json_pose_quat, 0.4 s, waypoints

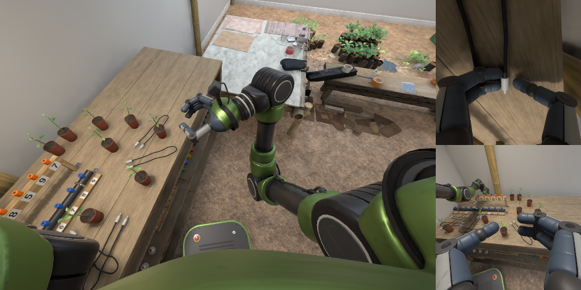R 386 47 1273, 25 92 -31, 97 -26 0, 27, tips 0 -23 129, 12 22 131, -12 22 131. L 315 864 859, -2 -10 -100, 78 62 -7, 16, tips 0 15 127, 12 -18 130, -12 -18 131. Base. Camera 99 -8 1608, 51 -7 -86, -13 -99 0
{"right": {"position": [0.386, 0.047, 1.273], "rotation": [0.358, -0.641, -0.494, -0.467], "gripper": 0.027, "thumb": [0.000, -0.023, 0.129], "index": [0.012, 0.022, 0.131], "middle": [-0.012, 0.022, 0.131]}, "left": {"position": [0.315, 0.864, 0.859], "rotation": [0.013, 0.435, 0.899, -0.047], "gripper": 0.016, "thumb": [0.000, 0.015, 0.127], "index": [0.012, -0.018, 0.130], "middle": [-0.012, -0.018, 0.131]}, "base": [0.000, 0.000, 0.000]}

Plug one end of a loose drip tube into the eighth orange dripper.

{"right": {"position": [0.386, 0.048, 1.272], "rotation": [0.355, -0.643, -0.493, -0.466], "gripper": 0.028, "thumb": [0.000, -0.023, 0.130]}, "left": {"position": [0.313, 0.863, 0.852], "rotation": [0.013, 0.434, 0.899, -0.051], "gripper": 0.017, "thumb": [0.000, 0.017, 0.131], "index": [0.012, -0.014, 0.131], "middle": [-0.012, -0.014, 0.131]}}
